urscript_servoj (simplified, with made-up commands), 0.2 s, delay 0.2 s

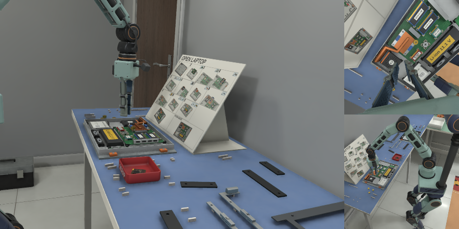R joints 11 35 8 103 -7 42 55, 522 -39 68, 0 0 -100, -81 -58 0, 22. Torso joints 362. Base. Camera -89 -987 329, 65 73 -23, 76 -65 7
servoj([0.1944, 0.6097, 0.1460, 1.8048, -0.1202, 0.7325, 0.9628])
rq_move(214)
set_torso([0.362])
set_base([0.000, 0.000, 0.0000])

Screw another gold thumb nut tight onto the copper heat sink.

servoj([0.1757, 0.6776, 0.3547, 1.7289, -0.3133, 0.7860, 0.4983])
